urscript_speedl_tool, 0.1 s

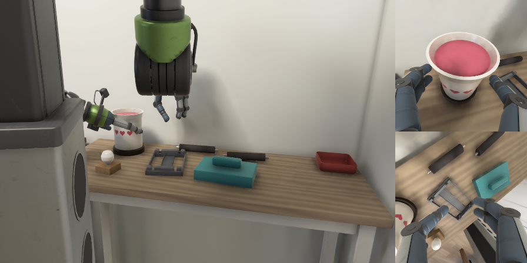R -68 225 910, 26 94 -22, 73 -34 -59, 45, tips 0 -32 146, 12 31 147, -12 31 147. L -233 282 962, 43 50 75, 87 0 -50, 108, tips 0 63 146, 12 -62 147, -12 -62 147. Base. Camera 369, 1 29 96, 100 -2 0

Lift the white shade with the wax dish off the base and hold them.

speedl(in_tool([0.000, 0.000, 0.000, 0.00, 0.00, 0.00]), a=5) # right
rq_move(163) # right
set_thumb([0.000, 0.000, 0.000]) # right
set_index([0.000, 0.000, 0.000]) # right
set_middle([0.000, 0.000, 0.000]) # right
speedl(in_tool([-0.006, -0.002, 0.070, 0.00, 0.00, 0.00]), a=5) # left
rq_move(37) # left
set_thumb([0.000, 0.000, 0.000]) # left
set_index([0.000, 0.000, 0.000]) # left
set_middle([0.000, 0.000, 0.000]) # left
set_base([0.000, 0.000, 0.00])
